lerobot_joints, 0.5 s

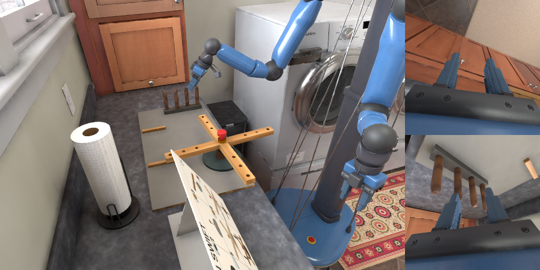R joints 10 17 104 -12 -95 23, 593 -355 177, 39 -29 -87, 60 80 0, 44. L joints 43 -9 120 0 -109 -30, 301 421 70, 4 3 -100, -22 98 3, 45. Torso joints 825. Base. Camera 860 797 683, -21 -80 -56, -96 28 -4
{"right_j1.pos": 10.1, "right_j2.pos": 17.0, "right_j3.pos": 104.5, "right_j4.pos": -12.5, "right_j5.pos": -94.9, "right_j6.pos": 22.7, "right_grip.pos": 46, "left_j1.pos": 42.9, "left_j2.pos": -8.7, "left_j3.pos": 120.4, "left_j4.pos": 0.0, "left_j5.pos": -108.9, "left_j6.pos": -30.3, "left_grip.pos": 48, "t1.pos": 824.6, "forward.pos": 0.0, "left.pos": 0.0, "turn_left.pos": 0.0}

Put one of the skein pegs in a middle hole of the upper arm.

{"right_j1.pos": 22.5, "right_j2.pos": 10.6, "right_j3.pos": 109.9, "right_j4.pos": -1.8, "right_j5.pos": -85.8, "right_j6.pos": 3.0, "right_grip.pos": 46, "left_j1.pos": 42.9, "left_j2.pos": -8.6, "left_j3.pos": 120.3, "left_j4.pos": 0.0, "left_j5.pos": -108.8, "left_j6.pos": -30.3, "left_grip.pos": 48, "t1.pos": 824.6, "forward.pos": 0.1, "left.pos": -0.1, "turn_left.pos": 0.0}
